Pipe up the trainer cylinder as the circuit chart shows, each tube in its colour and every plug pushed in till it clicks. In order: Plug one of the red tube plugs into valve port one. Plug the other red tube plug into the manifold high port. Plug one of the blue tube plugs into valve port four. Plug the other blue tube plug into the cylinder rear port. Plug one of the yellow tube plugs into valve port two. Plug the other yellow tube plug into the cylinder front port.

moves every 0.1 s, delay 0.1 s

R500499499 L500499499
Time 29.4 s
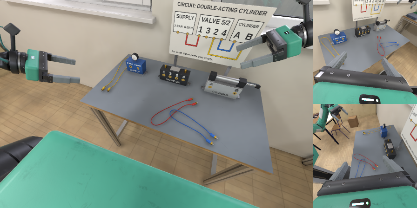C552 R571555346420556522529504596110e638585267 L424569347575551542547503412110e350595256

B500495500
B499482500
B498466500
R507500496 L506496496 B497455500
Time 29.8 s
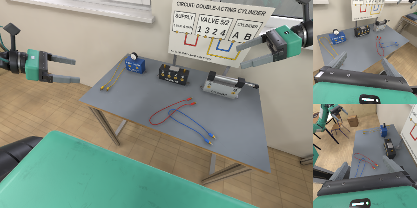C552 R571555346421557522529504596110e638585267 L425570347575551542547502412110e350595256

B497453499
B498460499
B499475500
hold
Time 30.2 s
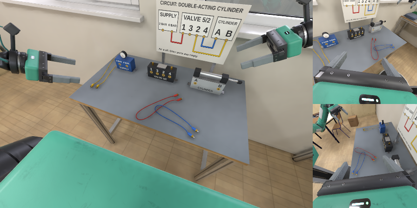C552 R570556347420556522529504596110e636585268 L424569347575551542547503412110e348595256

hold
hold
hold
hold
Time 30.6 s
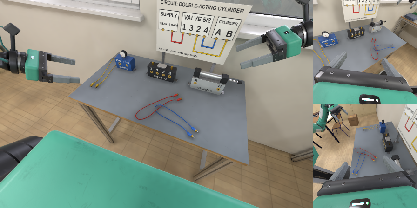C552 R571555346421556522529504596110e638585267 L424569347575551542547503412110e350595255

hold
hold
hold
hold
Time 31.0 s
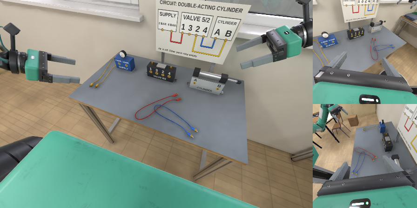C552 R571555346420556522529504595110e638585267 L424569347575551542547503412110e350595256

L501500499
L502501501499500499500
L503503503499499498500e502504505
L504504505499499498500e503507507
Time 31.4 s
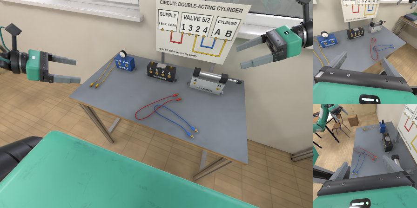C552 R571555346420556522529504595110e638585267 L425570348576551542548501412110e350596256

L506507507498499497500e505510509
L508508508497498497500e505509510
L509510510497498496500e506510511
L512511511496498496500e507511514
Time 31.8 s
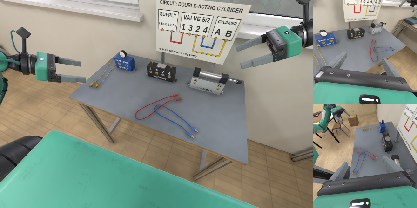C552 R571555346420556522529504595110e638585267 L428574352577549541549496413110e352600260

L514513513496498496500e508513516
L518513514496498495500e510514518
L521514515495499495500e511514520
L524515516495499496500e512514523
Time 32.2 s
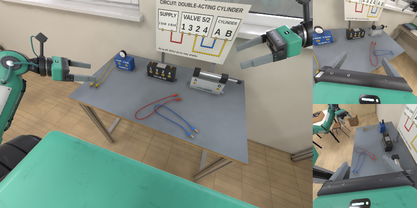C552 R571555346420556522529504595110e638585267 L435580358579546540551486415110e356606267

L528515517495499496500e513514525
L532515516495500496500e515514527
L536515516495500496500e516512529
L539515515495501497500e517511531
